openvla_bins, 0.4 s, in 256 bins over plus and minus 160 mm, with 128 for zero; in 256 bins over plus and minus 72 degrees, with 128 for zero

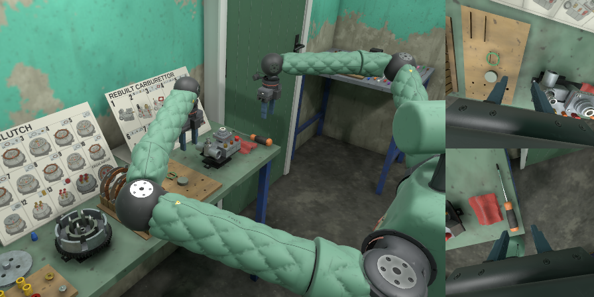R 186 -145 1513, -2 85 52, 63 -39 67, 46. L -122 -17 1314, -2 85 52, 62 -40 68, 49. Base. Camera 1626, 2 -86 -52

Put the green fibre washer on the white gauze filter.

128 128 128 128 128 128 106 85 175 111 128 128 128 114 128 128 128
